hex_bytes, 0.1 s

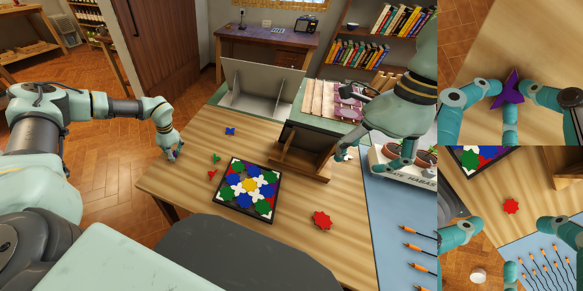R 311 295 243, 0 100 1, 99 0 14, 67, tips 0 -42 147, 36 21 147, -36 21 147. L -202 583 482, 0 100 0, 78 0 63, 23, tips 0 20 147, 17 -9 147, -17 -10 147. Base. Head 23 47. Camera 600, 0 74 68, 100 0 0

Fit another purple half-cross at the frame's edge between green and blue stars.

80080080080080080086A800800800800800800800800800800800800800800800F66800800800800800800800800800800800800800800
